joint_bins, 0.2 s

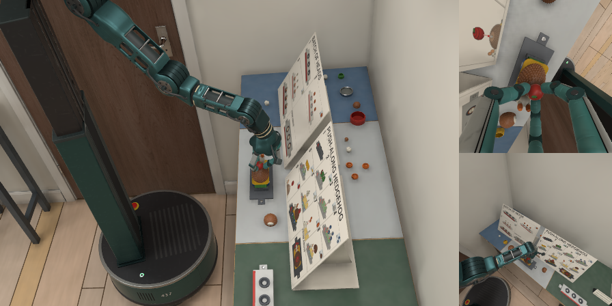R joints 39 37 47 9 -60 158, 475 -313 96, -23 9 -97, -91 33 24, 22, tips 0 -19 152, 17 10 151, -17 10 151. Torso joints 832. Base. Camera 293 -1454 1417, 5 68 -73, 97 -21 -12

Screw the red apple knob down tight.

128 128 130 128 127 129 35 128 119 132 138 134 133 118 134 133 128 128 128 128
